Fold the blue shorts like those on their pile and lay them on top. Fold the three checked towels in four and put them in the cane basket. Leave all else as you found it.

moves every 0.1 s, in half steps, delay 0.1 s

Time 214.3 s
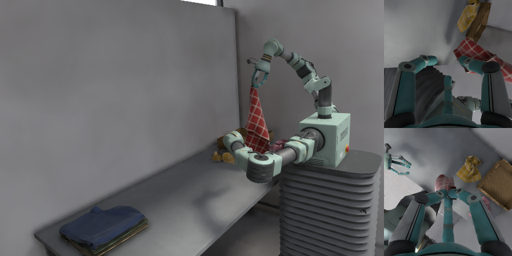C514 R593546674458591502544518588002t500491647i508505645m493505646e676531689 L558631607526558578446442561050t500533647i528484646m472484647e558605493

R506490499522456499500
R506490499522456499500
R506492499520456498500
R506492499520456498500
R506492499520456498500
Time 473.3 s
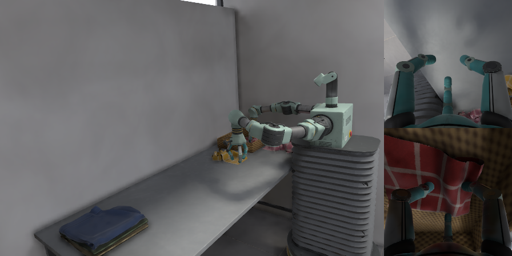C514 R617674813495600493537495407081t500460647i534519647m442533646e678605777 L557644627500600500411500545055t500535647i531482646m469482646e590595566

hold
R506502499
hold
R504502498
hold
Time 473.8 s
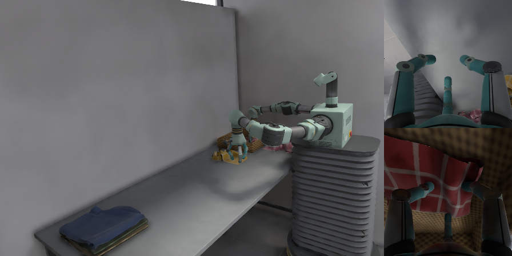C514 R617674814495600493537495407081t500460647i534519647m442533646e677606777 L557644627500600500411500545055t500535647i531482646m469482646e590595566

hold
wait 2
R507500497
R507502497
hold
hold
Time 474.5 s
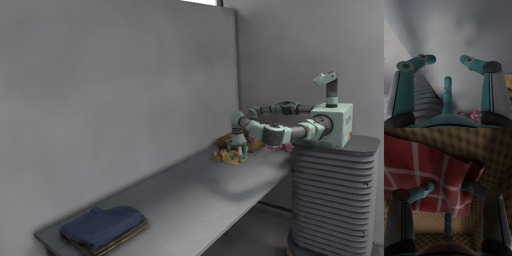C514 R617675813495600493537495407081t500460647i534518646m442533646e678606777 L557644627500600500411500545055t500535647i531482646m469482646e590595566

R504502498
hold
R504502498
hold
R504502498
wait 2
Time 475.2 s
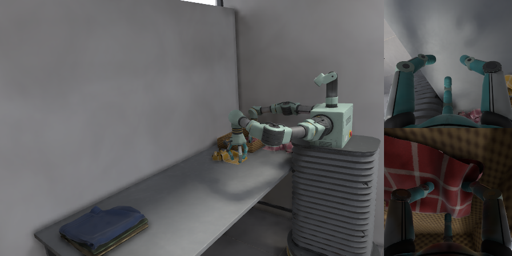C514 R617675813495600493537495407081t500460647i534518646m442533646e677607776 L557644627500600500411500545055t500535647i531482646m469482646e590595566

hold
Rt500482500i518511500
hold
hold
hold
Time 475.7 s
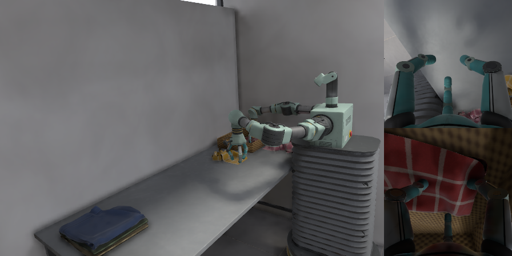C514 R617675813495600493537495407101t500445647i547526646m442533646e677607776 L557644627500600500411500545055t500535647i531482646m469482646e590595566

hold
hold
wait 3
R506488499
R507476497502500501500
R508456498503498499500
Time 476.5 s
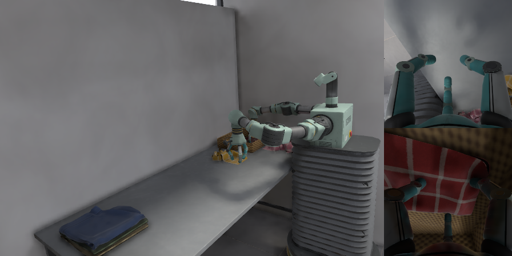C514 R617675813495600493537495407104t500444647i550528646m442533646e677606777 L557644627500600500411500545055t500535647i531482646m469482646e590595566

R508438495504496498500t500499500
R509422494504490498500
R509426494506488499500
R509448496
R509474496503494499500
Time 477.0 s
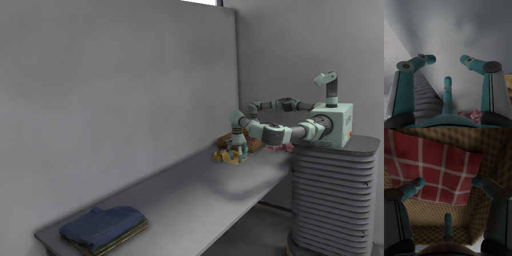C514 R617662813496600496541498409107t500442647i552529646m442533646e680597778 L557644627500600500411500545055t500535647i531482646m469482646e590595565

R507492497
hold
hold
R508484495500496500500
R510468492503488499500
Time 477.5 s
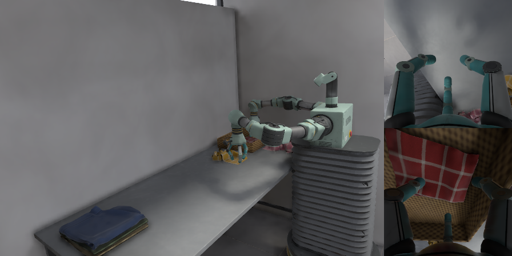C514 R618661813497600497543498410107t500442647i552529646m442533646e681596778 L557644627500600500411500545055t500535647i531482646m469482646e590595566

R515444488504478498500
R521430482505470496500
R525430478505466496500
R529442476505464496500
R533458474504462498500
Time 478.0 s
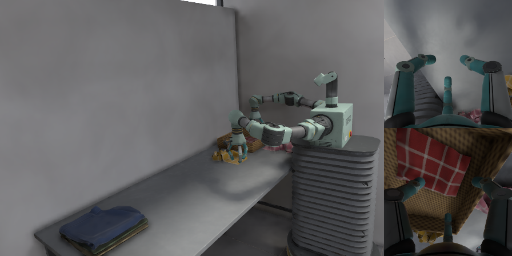C514 R621649810499600500559500420107t500442647i552529646m442533646e686586780 L557644627500600500411500545055t500535647i531482646m469482646e590595565

R538466474501462498500
R540472471500460500500
R542474470500460500500
R546480468500460500500
R546484468500462500500
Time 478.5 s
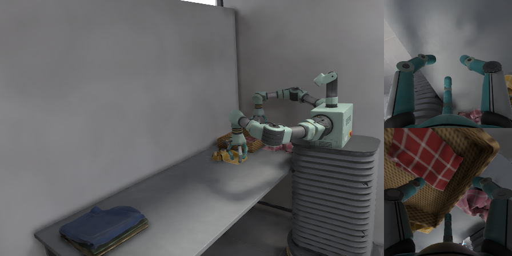C514 R628643804500600501579501439107t500442647i552529646m442533646e697580783 L557644627500600500411500545055t500535647i531482646m469482646e590595566

R541490472498468499500
R533494478497476501500
R522496488
hold
R507498497500498500500
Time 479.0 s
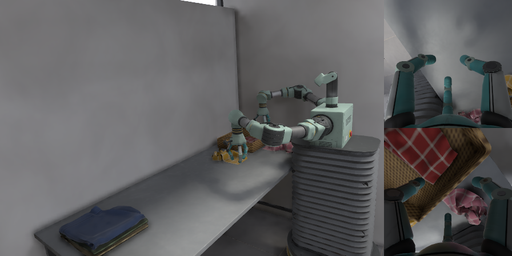C514 R634642800500600500588500452107t500442647i552529646m442533646e704578785 L557644627500600500411500545055t500535647i531482646m469482646e590595566

hold
hold
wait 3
R501498503
hold
hold
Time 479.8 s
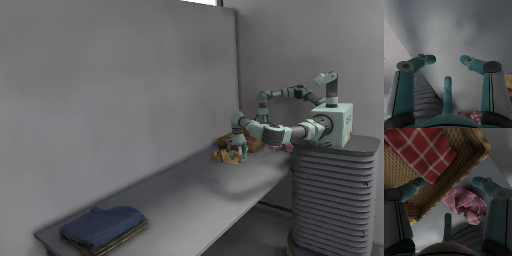C514 R634642800500600500588500452107t500442647i552529646m442533646e704578785 L557644627500600500411500545055t500535647i531482646m469482646e590595566

hold
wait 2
R505498503 B500501500
R506498506 B500503500
R509498508 B500505500
R510496511 B499507500
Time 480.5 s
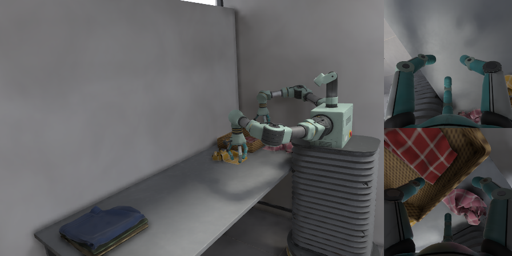C514 R634642800500600500588500452107t500442647i552529646m442533646e703578785 L557643627500600500411500545055t500535647i531482646m469482646e589595565

R513496513 B499508500
R515496517 B499509500
R518498521 B500511500
R520500524 B499512500
R521498527 B499513500
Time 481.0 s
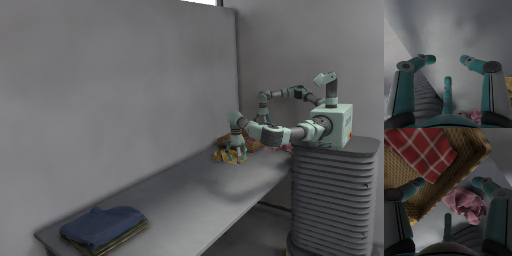C514 R634642800500600500588500452107t500442647i552529646m442533646e702578781 L554643623500600500411500545055t500535647i531482646m469482646e586595561

R521498527 B499514500
R524496529 B499516500
R525498532 B499516500
R525498532 B499517500
R527496536 B499518500
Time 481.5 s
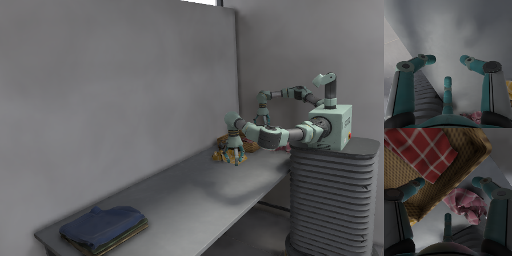C514 R634642800500600500588500453107t500442647i552529646m442533646e701579776 L549644616500600500411500545055t500535647i531482646m469482646e582595555

R529498537 B499518500
R528498534 B499518500
R529498537 B499518500
R529498537 B499518500
R527498536 B499518500
